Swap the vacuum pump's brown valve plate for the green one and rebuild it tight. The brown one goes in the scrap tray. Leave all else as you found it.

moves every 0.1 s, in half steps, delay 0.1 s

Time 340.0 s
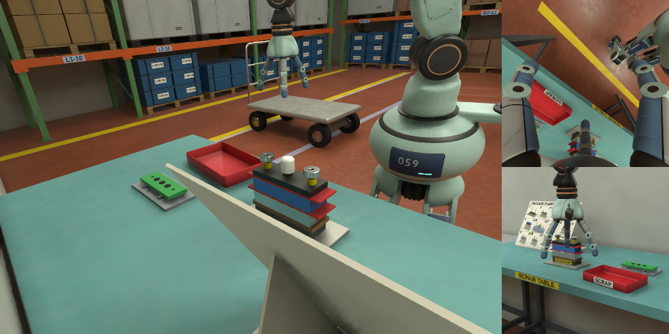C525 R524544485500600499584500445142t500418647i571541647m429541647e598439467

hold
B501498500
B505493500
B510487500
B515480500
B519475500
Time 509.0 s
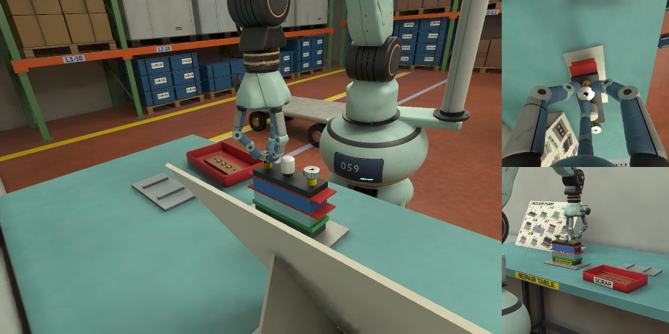C525 R505554381499600500598501481020t500483645i516509645m484510645e556446436

R502500500500620500500
R502500498500620500500i471488481
R502500498500620500500
R500500498498618500500
R500500498498620500500
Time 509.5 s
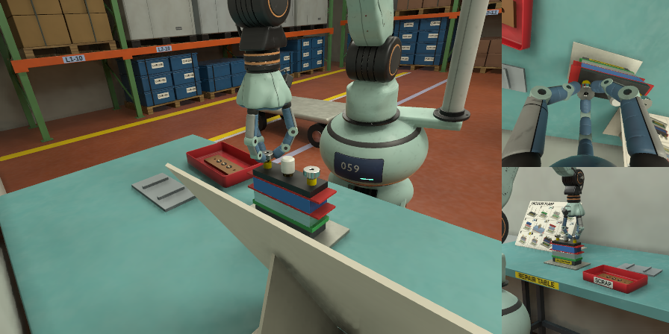C525 R506554381500600500525500403020t500483645i516509645m484510645e556446436

R500500498500618500500
R500500498500620500500
R500500498500620502500
R498500498500620502500
R498500498498620500500
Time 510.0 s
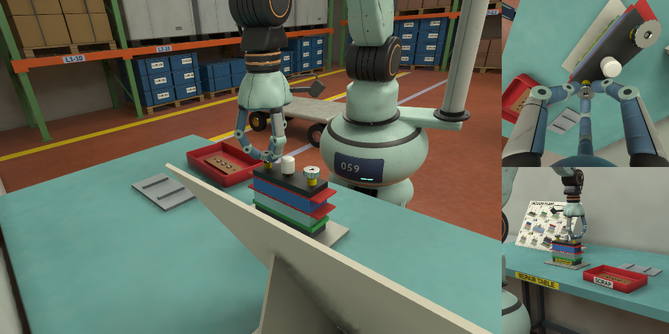C525 R506554381500600500423500436020t500483645i516509645m484510645e556446436

R498500498498618500500
R498500500500620500500
R498500500500618500500t500520489i470489481m529485480
R498500500500618502500
R498500502500620502500
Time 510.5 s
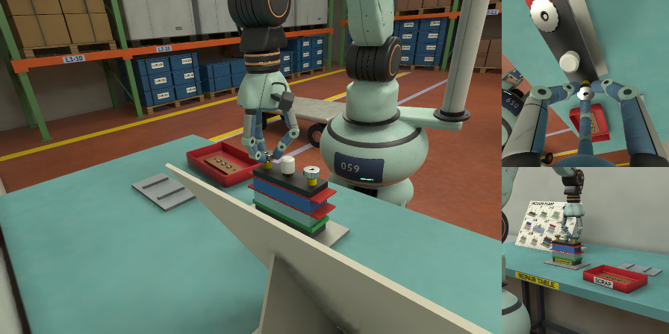C525 R506554380500600500408500540020t500483645i516509645m483510645e556446435

R498500502500620502500
R498500502500620500500
R500500502498618500500
R500500502500610502500t500515493i478490487m523489486
R500494504500570500500t500505498i492497497m509496497
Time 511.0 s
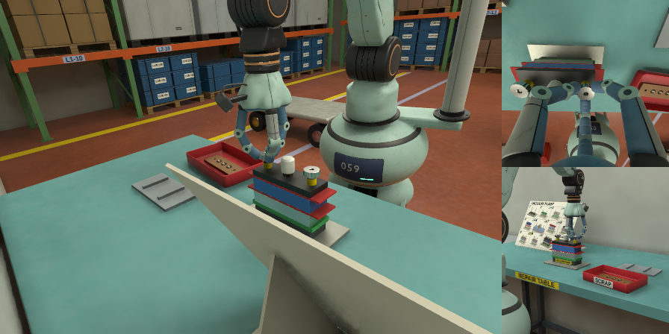C525 R506554380500600500495500600020t500483645i516509645m483510645e556446435

R500490502500520500500t500499500i501501500m499500500
R500484502500478500500t500498500i501502500m498501500
R500480502500448500500t500499499
R500488502500418500500
R500498500502392500500t500498500i501501500
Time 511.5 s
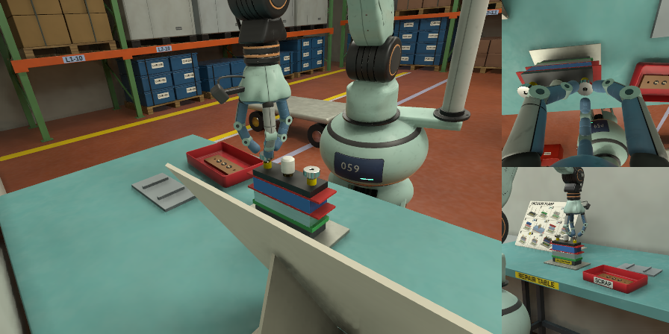C525 R506551381500600500468500595025t500480645i518511645m481511645e557445437

R500500498502384500500t500497501i502501501m499501501
R500500500500382500500t500497501i503501501m498501501
R500500500500382498500t500497501
R500500500502382498500
R500500500500380500500
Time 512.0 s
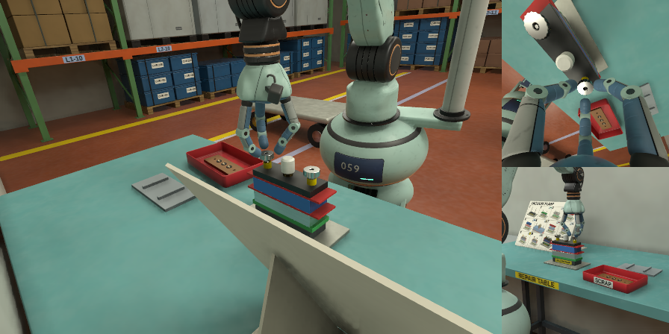C525 R506551380500600500401500514031t500476646i520512646m480511646e556445436

R500500500500380500500
R500500500500382500500
R500500500502382498500
R500500500502380498500
R500500500500382500500
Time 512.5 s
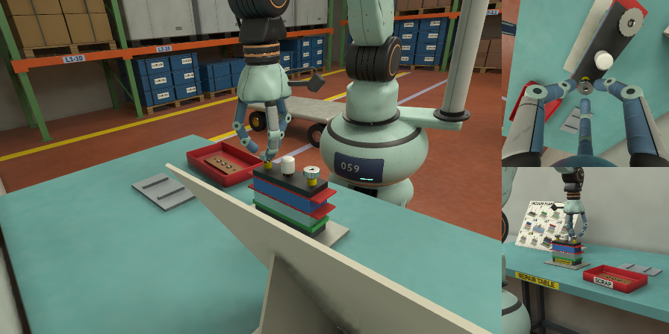C525 R506551380500600500445500417031t500476646i520512646m480511646e556445436

R500500500500384500500
R500500500500382500500
R500500500500382500500
R500500500502382500500
R500500500502380500500
